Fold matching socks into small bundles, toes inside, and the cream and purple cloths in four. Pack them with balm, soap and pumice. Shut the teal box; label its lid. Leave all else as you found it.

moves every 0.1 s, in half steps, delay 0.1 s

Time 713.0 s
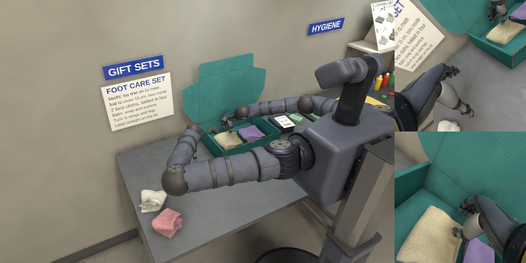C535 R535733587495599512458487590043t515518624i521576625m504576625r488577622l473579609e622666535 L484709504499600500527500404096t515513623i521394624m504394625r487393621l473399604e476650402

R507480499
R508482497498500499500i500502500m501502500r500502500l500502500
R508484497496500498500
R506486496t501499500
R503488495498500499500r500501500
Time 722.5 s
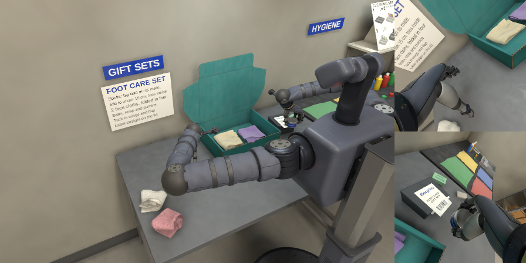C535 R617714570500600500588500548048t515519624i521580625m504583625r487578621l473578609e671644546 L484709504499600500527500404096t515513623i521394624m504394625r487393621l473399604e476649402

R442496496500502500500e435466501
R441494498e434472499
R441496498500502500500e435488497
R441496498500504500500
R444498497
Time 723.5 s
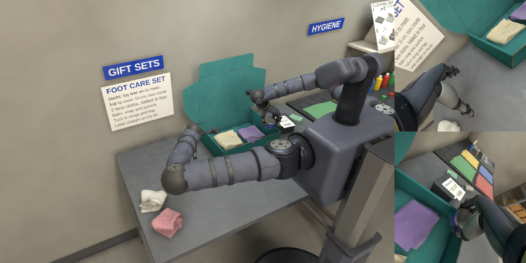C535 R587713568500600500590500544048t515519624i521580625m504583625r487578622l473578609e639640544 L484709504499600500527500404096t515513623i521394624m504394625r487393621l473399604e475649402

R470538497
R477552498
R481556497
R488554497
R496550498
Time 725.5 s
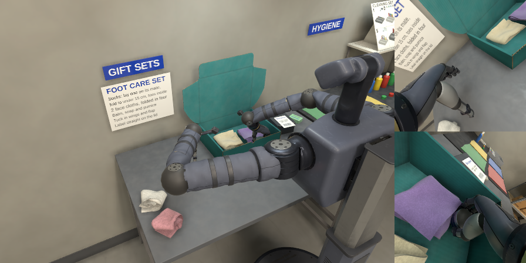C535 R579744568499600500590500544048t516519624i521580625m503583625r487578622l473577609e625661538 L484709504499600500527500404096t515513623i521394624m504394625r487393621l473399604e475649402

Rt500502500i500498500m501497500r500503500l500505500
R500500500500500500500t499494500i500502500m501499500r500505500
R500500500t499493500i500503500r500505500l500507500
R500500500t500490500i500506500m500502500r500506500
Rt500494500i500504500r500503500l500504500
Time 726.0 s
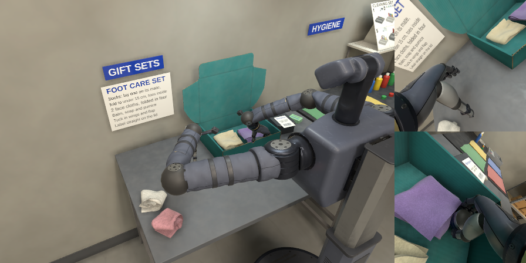C535 R579744568500600500590500543053t515514624i521581625m504583626r487582622l473583609e625661537 L484709504499600500527500404096t515513623i521394624m504394625r487393621l473399604e475649402

Rt500495500i500505500m500505500r500505500l500505500
Rm500503500
Ri500502500
R500500500
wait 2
R500492500
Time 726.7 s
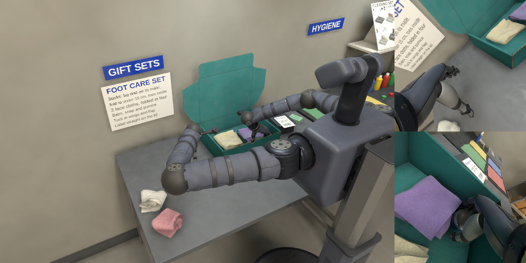C535 R578744568500600500590500543066t515506624i521587625m504587625r487588622l472590609e624661537 L484709504499600500527500404096t515513623i521394624m504394625r487393621l473399604e475649402

R500482500
R500474500
R501468498
R501462498498500499500
R500456500
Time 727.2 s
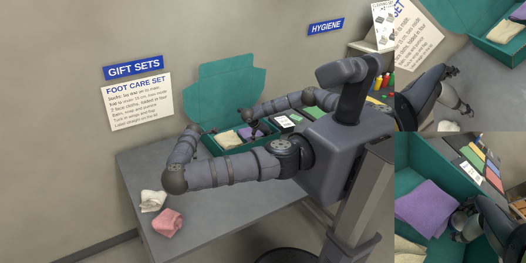C535 R578738568500600500590500543066t515506624i521587625m504587625r487588622l472590609e626658538 L484709504499600500527500404096t515513623i521394624m504394625r487393621l473399604e475649402

R501452498
R504446500
R517438502500496500500
R532432507500494500500
R542442509500494500500
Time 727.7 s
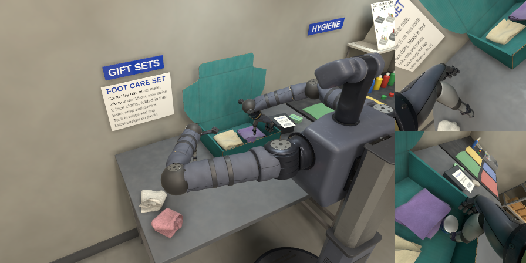C535 R580724568500600500590500544066t515506624i521587625m504587625r487588622l472590609e630648541 L484709504500600500527500404096t515513623i521394624m504394625r487393621l473399604e475649402

R548456510498494499500e549456513
R551474509498492499500e547456509
R553490510500490500500e549468508
R558498513500490500500 Le501506498
R565496514500490500500
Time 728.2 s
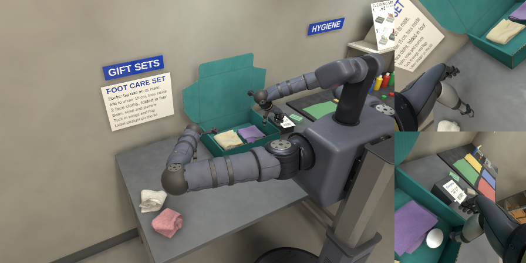C535 R593714570500600500586500551066t515506624i521587625m504587625r487588622l472590609e645637545 L484709504500600500527500404096t515513623i521394624m504394625r487393621l473399604e475649402

R567498513498490499500
R569496514500488500500
R573498514500488500500
R575498515500490500500
R574498516500490500500
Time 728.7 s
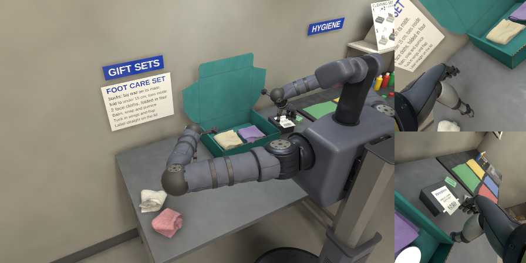C535 R612713574500600500580500560066t515506624i521587625m504587625r487588622l472590609e664634546 L484709505500600500527500404096t515513623i521394624m504394625r487393621l473399604e476650402

R574500516500488500500
R574498518500488500500
R574498518500490500500
R569498518501490498500
R566500519501488498500
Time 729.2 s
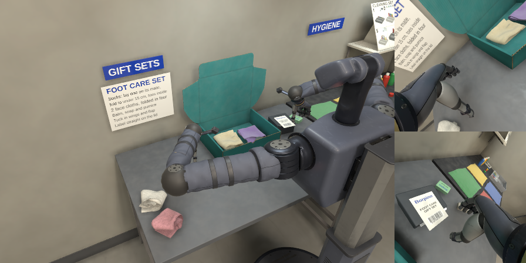C535 R633713579500600500573500568066t515506624i521587625m504587625r487588622l472590609e685633541 L484709504499600500527500404096t515513623i521394624m504394625r487393621l473399604e476650402

R565504521500490500500
R565510523500490500500
R566520524500490500500e556522472
R568530524500490500500e554534471
R564540524500490500500e544536475
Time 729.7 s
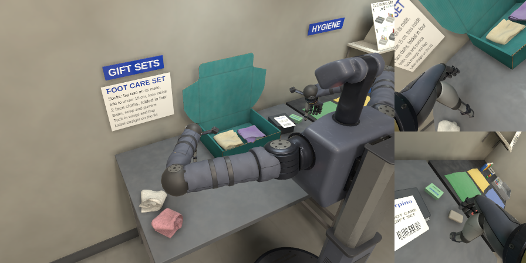C535 R651715586500600500566500575066t515506624i521587625m504587625r487588622l472590609e702636534 L484709504499600500527500404096t515513623i521394624m504394625r487393621l473399604e476649402

R558546522500490500500e533530478
R543548517502492501500
R529548510502494501500
R515548505500496500500
R507550504
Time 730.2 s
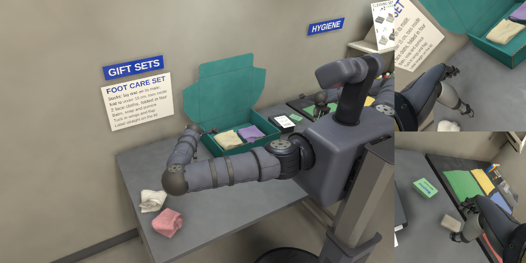C535 R665728591500600500559500581066t515506624i521587625m504587625r487588622l472590609e710643529 L484709504499600500527500404096t515513623i521394624m504394625r487393621l473399604e476650402

R504548502
R502544501
R503540499
R501536498
R500528500
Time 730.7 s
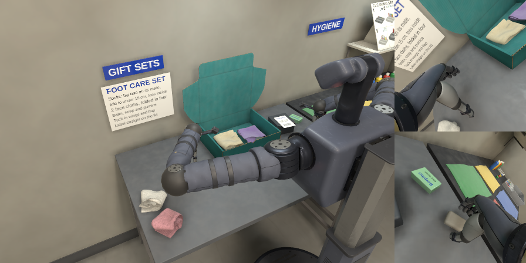C535 R666740591500600499559501581066t515506624i521587625m504587625r487588622l472590609e707648531 L484709505499600500527500404096t515513623i521394624m504394625r487393621l473399604e476650402

R500520500
R502510501
R500502500
hold
hold
Rt500505500i500496500m500496500r500496500l500497500
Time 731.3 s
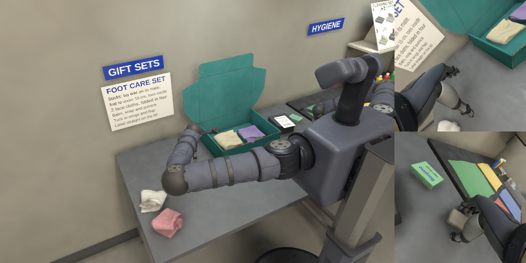C535 R667745591500600499559500581066t515506624i521587625m504587625r487588622l472590609e705650532 L484709504499600500527500404096t515513623i521394624m504394625r487393621l473399604e476650402

R500500500i500495500m500495500r500495500l500496500
Rt500505500m500495500l500497500
Ri500499500m500499500r500497500l499498499
Rt501509500i500496500m500498500
Rt500503500i500498500
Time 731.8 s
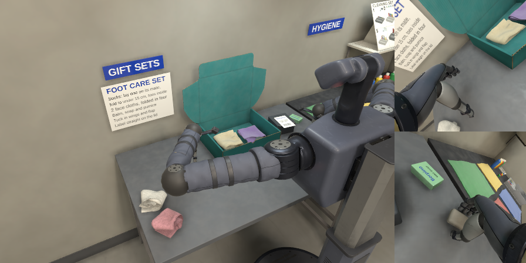C535 R667745591500600499559500581056t515512624i521583625m504582626r487583622l473583611e705650532 L484709504499600500527500404096t515513623i521394624m504394625r487393621l473399604e476650402

Rt500509499i500494499m500496499r500493500l500495499
Rt500502500i500495500m500495500r500495500l500496500
Rt500499500i500499500m500499500r500495500l500496500
Rt500506499i500497500m500498500
Rt500502500i500497500m500497500r500496500l500497500
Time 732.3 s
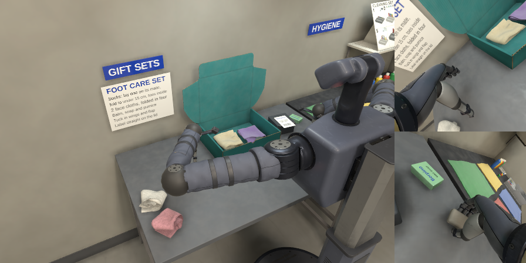C535 R667745591500600499559500581045t515518624i521577625m504578625r487577622l472578609e705650532 L484709504499600500527500404096t515513623i521394624m504394625r487393621l473399604e476650402

Rt500504500i500495500m500495500r500495500l500496500
Rt500497500i500501500m500495500r500499500l500495500
Rt500498500m500495500l500496500
Rt500503500i500498500m500499500r500499500l500497500
Rt501513498i500493499m500499499r500498499l500498500
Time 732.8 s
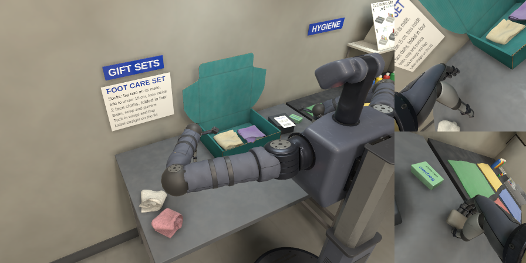C535 R667745591500600499559500581042t515518624i521576625m504573626r487575622l472573609e705650532 L484709504499600500527500404096t515513623i521394624m504394625r487393621l473399604e476650402

Rt501521496i499489499m500498499r500497499
Rt501520495i499490498m500495498r500497499
Rt501519496i500489498m500494499l500499500
Ri500488498
Rt500519496m500493499l500499500
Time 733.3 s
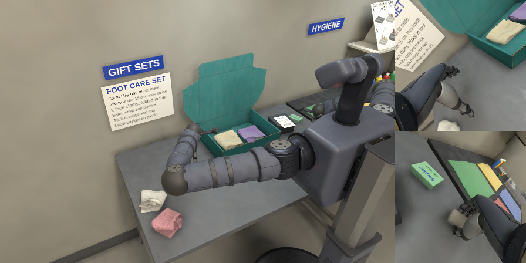C535 R667745591500600499559500581037t516522624i521574625m504574625r487573621l472571609e705650532 L484709504499600500527500404096t515513623i521394624m504394625r487393621l473399604e476650402

hold
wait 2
R500494500
R500486500
R500478500
R499474497
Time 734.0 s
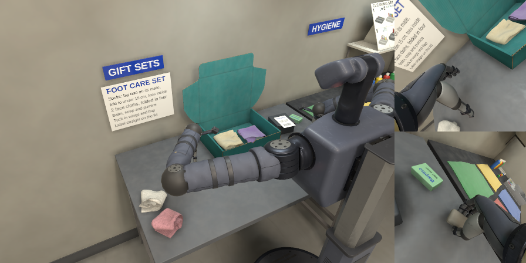C535 R666743591500600499558500581037t516521624i521573626m504573626r487573621l472570609e705649532 L484709505499600500527500404096t515513623i521394624m504394625r487393621l473399604e476650402

R499472497
R496468498e506484496
R496466498500498500500e506484496
R495464497e513486491
R495462496e509490491
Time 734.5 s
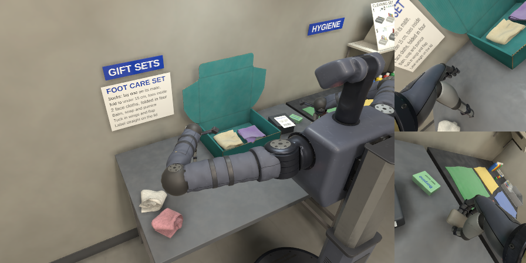C535 R666735591500600500558500582037t516521624i521573626m504573626r487573621l472570609e708645530 L484709505499600500527500404096t515513623i521394624m504394625r487393621l473399604e476649402

R491460496502502501500e504486495
R485462495502504501500t499519495
R478462491500506500500
R468458489498508499500
R457458483498508499500
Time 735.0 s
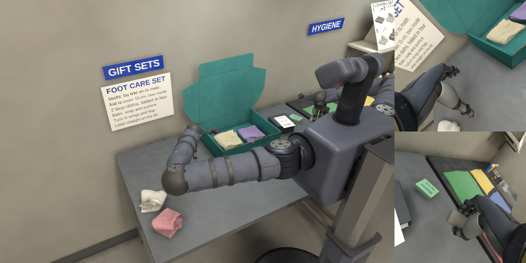C535 R662724589500600500561500579037t515521624i521573626m504573626r487573621l472570609e709642529 L484709504499600500527500404096t515513623i521394624m504394625r487393621l473399604e476649402

R449462482500508500500
R445466480500508500500
R443472481500508500500
R441478480500506500500
R443486479500506500500
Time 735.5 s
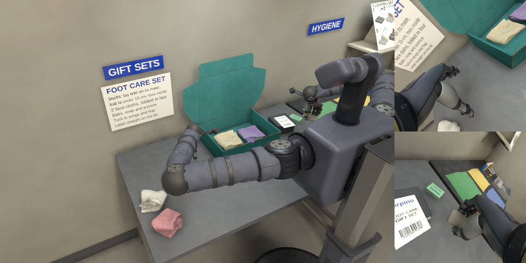C535 R647714584500600501567500574037t515521624i521573625m504573626r487573621l472570609e701639535 L484709504499600500527500404096t515513623i521394624m504394625r487393621l473399604e476649402

R447494481500508500500
R446498483498508499500
R446500483498508499500e445492522
R446500483500508500500e448494519
R445498484500508500500
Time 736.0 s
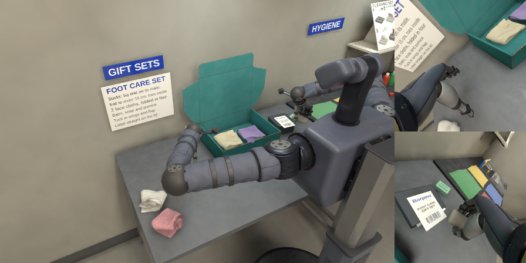C535 R632713578500600500572500569037t515521624i521573625m504573626r487573621l472570609e688637541 L484709505499600500527500404096t515513623i521394624m504394625r487393621l473399604e476650402

R442500483500506500500
R442502483500506500500
R441500484499508502500
R441500484500508500500
R439500484500506500500
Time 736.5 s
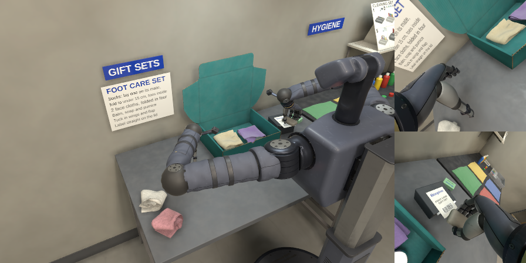C535 R615713574500600500577500564037t515521624i521573625m504573626r487573621l472570609e672639545 L484709504499600500527500404096t515513623i521394624m504394625r487393621l473399604e476649402

R439500484500506500500
R441500484500508500500
R441498484500508500500
R441498484500508500500e431488495
R442500483500508500500e433482492
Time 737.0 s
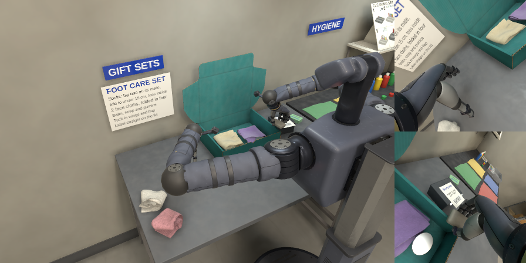C535 R598713569501600500581500558037t515521624i521573625m504573626r487573621l472570609e655641546 L484709505499600500527500404096t515513623i521394624m504394625r487393621l473399604e476649402

R441498484502506501500e440496491
R443500485499506502500e443506490
R445500484499508502500
R447500485502508501500
R447500485500508500500
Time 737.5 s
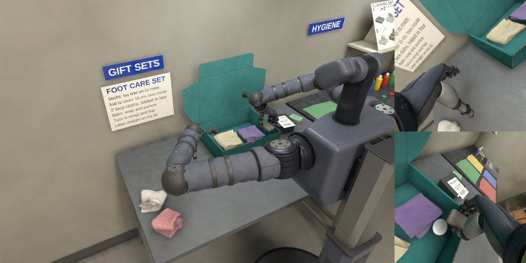C535 R582713565500600500586500552037t515521624i521573625m504573626r487573621l472570609e637640543 L484709505499600500527500404096t515513623i521394624m504394625r487393621l473399604e476649402

R448500483500506500500
R446504483500506500500
R446510483500506500500m501494497r500498500
R443520484502504501500e445536471
R443530484502504501500e449556468
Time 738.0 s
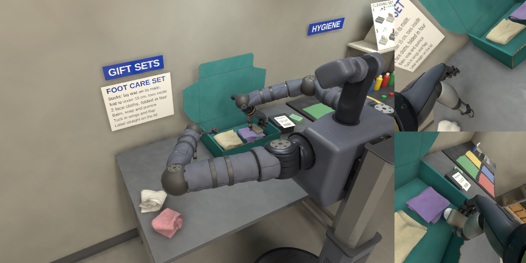C535 R567715560500600500589500546037t515521624i521573625m504573625r487573622l472570609e621644537 L484709504499600500527500404096t515513623i521394624m504394625r487393621l473399604e476649402

R452540483e456564467
R462546486500504500500e459560465
R475546492e473544469
R488544497
R496544498
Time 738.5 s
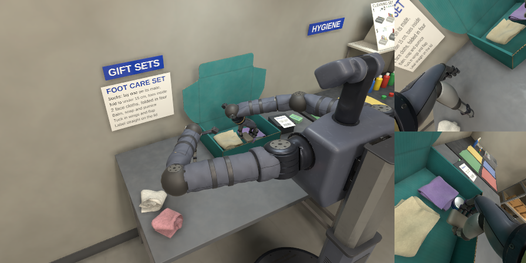C535 R556727557501600500590500544037t515521624i521573625m505573625r487573622l472570609e609659528 L484709504499600500527500404096t515513623i521394624m504394625r487393621l473399604e476650402

R500546500
R498544499e493536483
R498540499
R500536500
R500528500
